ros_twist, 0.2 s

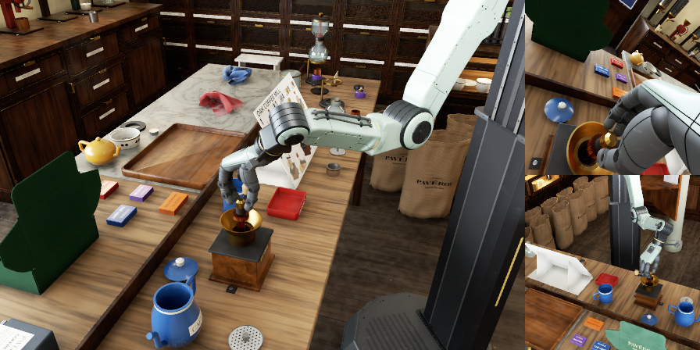R 678 57 219, 1 1 -100, 58 -82 0, 31, tips 20 31 148, 31 81 150, 8 81 150, -13 48 80. Base. Camera 821 919 817, -19 -83 -52, -97 22 0

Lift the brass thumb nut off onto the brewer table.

twist: {linear: {x: 0.004, y: 0.000, z: -0.001}, angular: {x: 0.00, y: -0.01, z: -1.53}}
gripper: {position: 0.031}
thumb: {thumb_x: 0.000, thumb_y: 0.000, thumb_z: 0.000}
index: {index_x: 0.000, index_y: 0.000, index_z: 0.000}
middle: {middle_x: 0.000, middle_y: 0.000, middle_z: 0.000}
ring: {ring_x: 0.000, ring_y: 0.000, ring_z: 0.000}
cmd_vel: {linear: {x: 0.000, y: 0.000}, angular: {z: 0.00}}
